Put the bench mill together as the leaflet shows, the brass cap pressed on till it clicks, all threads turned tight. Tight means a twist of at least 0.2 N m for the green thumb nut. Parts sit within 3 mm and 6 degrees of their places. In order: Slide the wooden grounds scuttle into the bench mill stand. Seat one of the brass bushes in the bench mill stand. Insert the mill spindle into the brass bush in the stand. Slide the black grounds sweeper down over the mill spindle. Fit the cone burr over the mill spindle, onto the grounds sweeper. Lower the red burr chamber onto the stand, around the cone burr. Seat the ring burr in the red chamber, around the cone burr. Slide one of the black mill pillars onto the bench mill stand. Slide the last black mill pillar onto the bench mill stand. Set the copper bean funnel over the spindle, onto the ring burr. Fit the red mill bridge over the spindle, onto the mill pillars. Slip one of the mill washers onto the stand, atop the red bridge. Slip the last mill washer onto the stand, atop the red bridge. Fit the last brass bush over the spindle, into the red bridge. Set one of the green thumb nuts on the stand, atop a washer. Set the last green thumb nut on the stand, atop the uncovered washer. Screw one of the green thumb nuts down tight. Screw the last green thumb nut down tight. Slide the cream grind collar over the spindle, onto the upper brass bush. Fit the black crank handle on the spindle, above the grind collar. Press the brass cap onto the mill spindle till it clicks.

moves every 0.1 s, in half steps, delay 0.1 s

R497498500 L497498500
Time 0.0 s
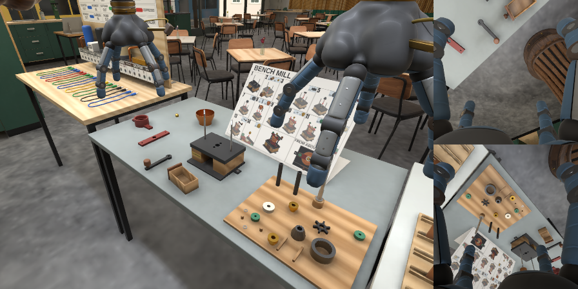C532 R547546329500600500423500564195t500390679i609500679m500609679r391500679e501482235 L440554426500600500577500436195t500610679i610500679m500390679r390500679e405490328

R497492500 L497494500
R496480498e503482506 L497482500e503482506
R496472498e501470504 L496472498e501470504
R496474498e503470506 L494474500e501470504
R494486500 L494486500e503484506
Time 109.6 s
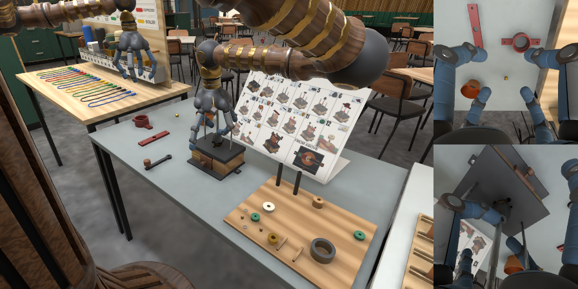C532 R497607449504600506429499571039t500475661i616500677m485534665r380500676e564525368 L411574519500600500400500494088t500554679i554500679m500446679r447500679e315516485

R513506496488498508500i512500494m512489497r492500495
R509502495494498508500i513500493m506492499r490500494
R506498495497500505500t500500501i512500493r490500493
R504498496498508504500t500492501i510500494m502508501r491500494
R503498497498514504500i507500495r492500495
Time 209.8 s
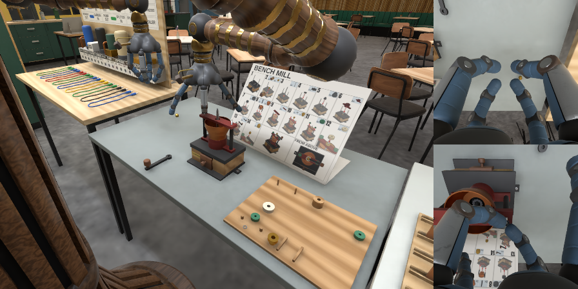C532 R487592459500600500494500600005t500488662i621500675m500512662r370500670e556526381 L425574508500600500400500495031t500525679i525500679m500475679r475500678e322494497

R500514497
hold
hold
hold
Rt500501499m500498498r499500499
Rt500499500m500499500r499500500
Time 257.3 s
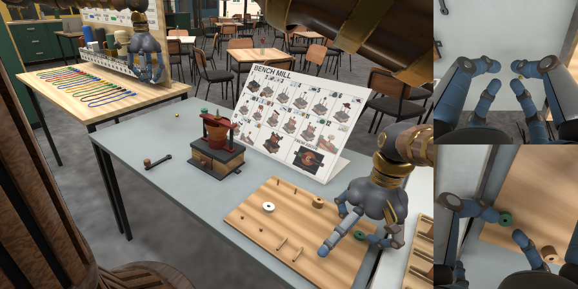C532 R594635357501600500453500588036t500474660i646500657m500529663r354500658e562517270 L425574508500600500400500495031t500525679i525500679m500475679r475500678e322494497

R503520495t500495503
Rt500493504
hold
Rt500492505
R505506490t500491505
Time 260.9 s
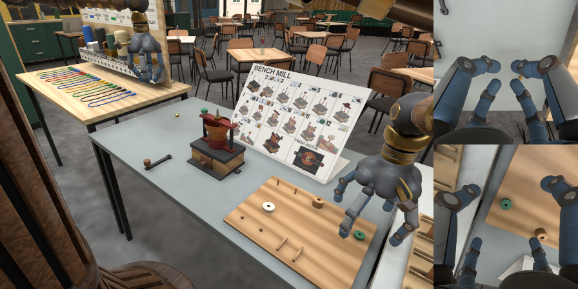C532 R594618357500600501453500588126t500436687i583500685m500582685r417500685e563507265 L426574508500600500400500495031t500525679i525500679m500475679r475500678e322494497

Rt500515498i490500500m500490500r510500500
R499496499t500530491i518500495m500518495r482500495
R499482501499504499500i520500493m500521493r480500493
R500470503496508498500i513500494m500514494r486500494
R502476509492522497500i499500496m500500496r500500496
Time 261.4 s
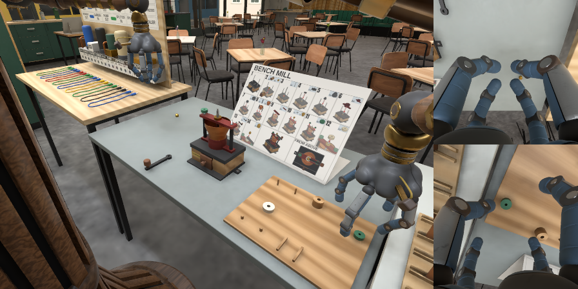C532 R594616357501600500455500589100t500471679i591500681m500590681r409500681e564505265 L426573508500600500400500495031t500525679i525500679m500475679r475500678e322494497

R503492516490534495500i492500499m500492499r508500499
R503518516491534492500i489500499m500490499r510500499
R502540511492528494500i488500500m500488500r512500500
R500546506496518496500i488500500m500488500r512500500
R499540501i487500500m500488500r513500500
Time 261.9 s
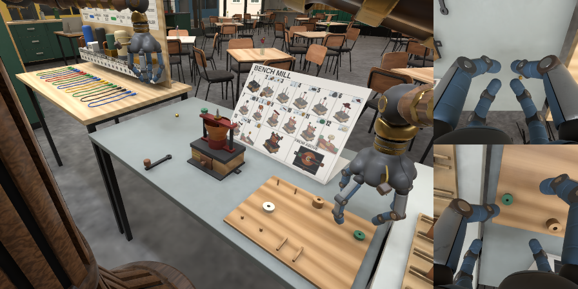C532 R595619360504600492480509598086t500473679i578500679m500579679r421500679e566512273 L426574508500600500400500495031t500525679i525500679m500475679r475500678e322494497

R499522499499502499500i488500500m500488500r512500500
R499506499i488500500m500488500r512500500
Ri488500500m500488500r512500500
Ri488500500m500488500r512500500
Ri488500500m500488500r512500500
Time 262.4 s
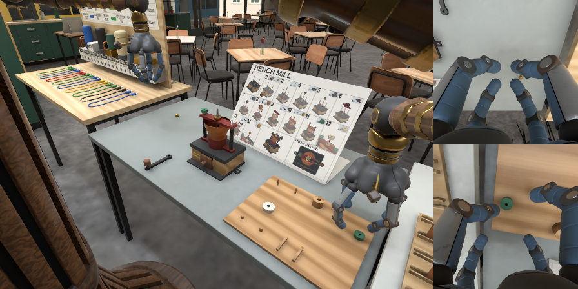C532 R595624360505599491482510598069t500473679i560500679m500561679r439500679e566514274 L426574508500600500400500495031t500525679i525500679m500475679r475500678e322494497

Ri488500500m500488500r512500500
Ri488500500m500488500r512500500
Ri488500500m500488500r512500500
Ri488500500m500488500r512500500
Ri488500500m500488500r512500500
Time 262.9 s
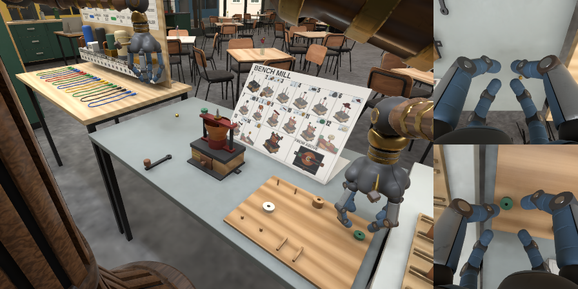C532 R596624360505599491482510598051t500473679i543500679m500543679r456500679e566514274 L426574508500600500400500495031t500525679i525500679m500475679r475500678e322494497

Ri488500500m500488500r512500500
Ri492500500
Rt500505498i495500497m500495497r505500497
Rt500500501i498500500m500498500r502500500
Rt500499500i498500499m500498499r502500499
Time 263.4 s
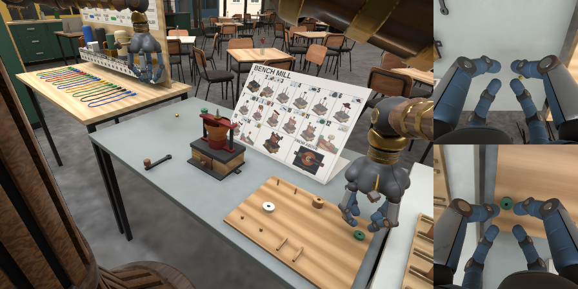C532 R596624360505599491482510598035t500475678i529500678m500530678r470500678e566514274 L426574508500600500400500495031t500525679i525500679m500475679r475500678e322494497

Rt500504498i491500497m500490497r510500497
Rt500499500i500500501m500499500r501500500
Rt500501500i500500501m500499500r501500500
Rt500505498i494500497m500494497r505500497
Rt500498501i500500501m500501502r499500502
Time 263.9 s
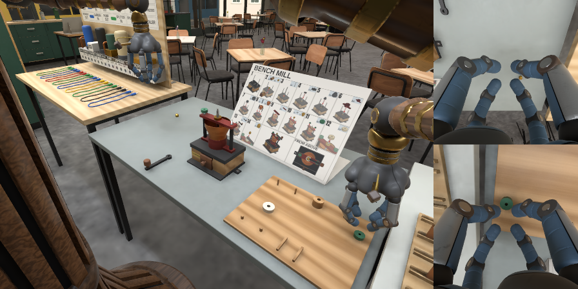C532 R596624360505599491482510598030t500476677i526500678m500525677r474500677e566514274 L426574508500600500400500495031t500525679i525500679m500475679r475500678e322494497

Rt500501500i497500499m500499500r501500500
Rt500503499i493500498m500494498r506500498
Rt500498501i502500501m500502501r499500501
Ri504500502
Rt500495502
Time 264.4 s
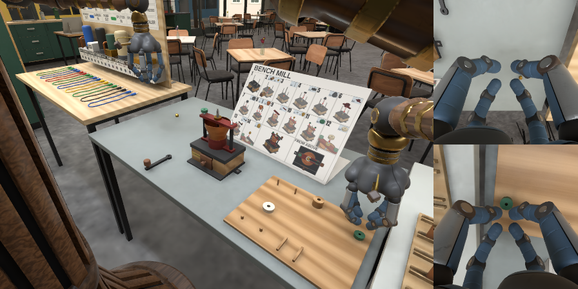C532 R596624360505599491482510598029t500475678i524500677m500524678r476500678e566514274 L426574508500600500400500495031t500525679i525500679m500475679r475500678e322494497

R497502497e503496503
R494510487
R490520480
R491530484
R495532491
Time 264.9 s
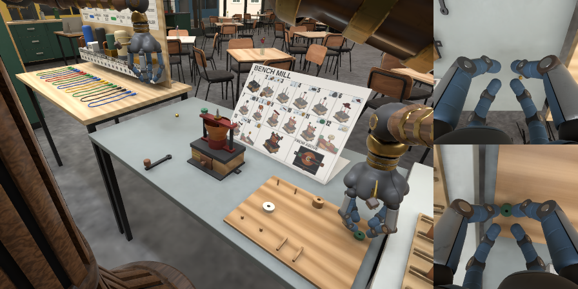C532 R594628357505599491482510598033t500474679i526500679m500526678r474500678e565515272 L426574508500600500400500495031t500525679i525500679m500475679r475500678e322494497

R497528497
R497520500
R499510499
hold
hold
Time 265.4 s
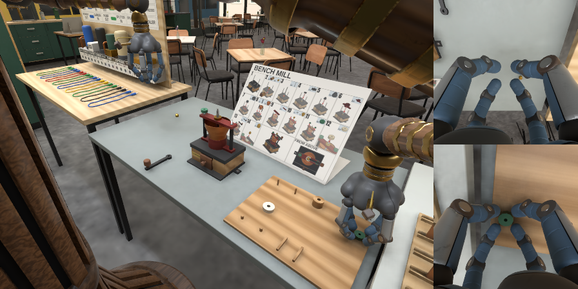C532 R594633357504599491482510598033t500474679i526500679m500526678r474500678e564518273 L426574508500600500400500495031t500525679i525500679m500475679r475500678e322494497

hold
R494498508
R491498516
R489498521
R489498521
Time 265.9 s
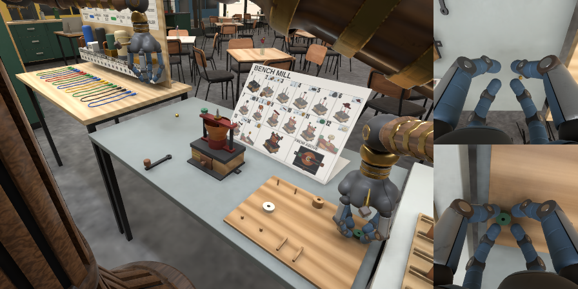C532 R593633360505599491482510598033t500473679i526500679m500526678r474500678e565519275 L426574508500600500400500495031t500525679i525500679m500475679r475500678e322494497

R489498521
R488498519
R489500518
R491498516
R494482511
